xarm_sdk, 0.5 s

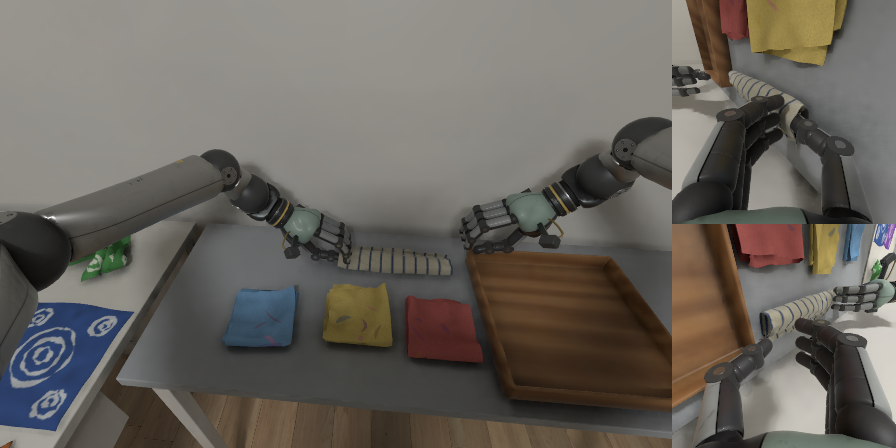R 637 -231 90, 0 70 -71, 0 71 70, 26, tips 0 -23 145, 23 21 146, 0 21 146, -23 21 147. L 637 39 34, -1 -78 -63, 2 63 -78, 8, tips 0 14 145, 23 -9 147, 0 -12 147, -23 -7 147. Base. Camera 140 7 550, 75 7 -66, 9 -100 0
right.set_servo_cartesian([637.0, -230.5, 90.2, 135.3, -0.2, 179.8])
right.set_gripper_position(176)
right.move_thumb(0.0, -22.6, 144.9)
right.move_index(23.0, 20.8, 146.4)
right.move_middle(0.0, 21.2, 146.5)
right.move_ring(-23.0, 20.7, 146.6)
left.set_servo_cartesian([637.2, 38.5, 34.4, -129.1, 0.6, 179.1])
left.set_gripper_position(53)
left.move_thumb(0.0, 14.0, 145.3)
left.move_index(23.0, -8.9, 146.9)
left.move_middle(0.0, -11.6, 147.1)
left.move_ring(-23.0, -7.1, 147.1)
base.move(0.0, 0.0, 0.0)

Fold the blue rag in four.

right.set_servo_cartesian([637.1, -230.4, 90.1, 135.3, -0.2, 179.9])
right.set_gripper_position(178)
right.move_thumb(0.0, -22.5, 144.9)
right.move_index(23.0, 20.9, 146.4)
right.move_middle(0.0, 20.4, 146.4)
right.move_ring(-23.0, 20.0, 146.5)
left.set_servo_cartesian([637.2, 39.9, 33.7, -127.6, 0.7, 179.1])
left.set_gripper_position(0)
left.move_thumb(0.0, 1.6, 145.1)
left.move_index(23.0, -1.3, 146.9)
left.move_middle(0.0, -0.3, 146.4)
left.move_ring(-23.0, -1.1, 147.1)
